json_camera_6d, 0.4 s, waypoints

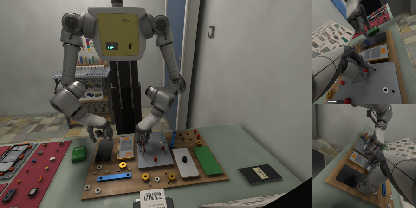R -249 161 713, 2 89 45, 100 -5 7, 33, tips 13 16 134, 16 85 136, 6 47 80, -11 43 71. L -61 184 751, -5 92 40, 78 -21 59, 9, tips 16 -37 134, 26 -62 136, 7 -62 135, -11 -47 60. Base. Camera 544, 1 -89 -45
{"right": {"position": [-0.249, 0.161, 0.713], "rotation": [-0.091, -0.448, 0.889, 0.996, -0.055, 0.075], "gripper": 0.033, "thumb": [0.013, 0.016, 0.134], "index": [0.016, 0.085, 0.136], "middle": [0.006, 0.047, 0.080], "ring": [-0.011, 0.043, 0.071]}, "left": {"position": [-0.061, 0.184, 0.751], "rotation": [-0.624, -0.342, 0.702, 0.780, -0.211, 0.590], "gripper": 0.009, "thumb": [0.016, -0.037, 0.134], "index": [0.026, -0.062, 0.136], "middle": [0.007, -0.062, 0.135], "ring": [-0.011, -0.047, 0.060]}, "base": [0.000, 0.000, 0.000]}

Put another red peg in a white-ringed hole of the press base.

{"right": {"position": [-0.249, 0.160, 0.713], "rotation": [-0.091, -0.448, 0.889, 0.996, -0.054, 0.075], "gripper": 0.033, "thumb": [0.013, 0.016, 0.134], "index": [0.016, 0.085, 0.135], "middle": [0.006, 0.047, 0.080], "ring": [-0.011, 0.043, 0.071]}, "left": {"position": [-0.061, 0.184, 0.752], "rotation": [-0.624, -0.352, 0.698, 0.780, -0.222, 0.585], "gripper": 0.023, "thumb": [0.015, -0.031, 0.134], "index": [0.026, -0.071, 0.136], "middle": [0.007, -0.070, 0.135], "ring": [-0.011, -0.045, 0.066]}, "base": [0.001, 0.000, 0.001]}
